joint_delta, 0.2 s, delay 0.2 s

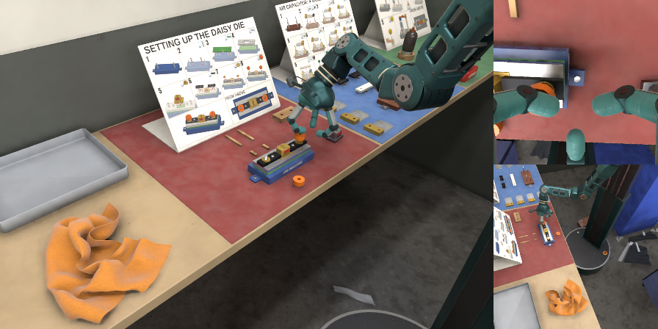R joints 55 16 76 41 -89 93, 371 -283 67, 2 0 -100, -84 -54 -1, 35, tips 0 -26 135, 23 13 136, -22 13 136. Torso joints 828. Base. Camera 278 685 656, 22 -77 -59, -96 -29 3

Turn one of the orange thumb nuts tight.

R464489506493498496501t500498504i500500500m500500500 B500500500
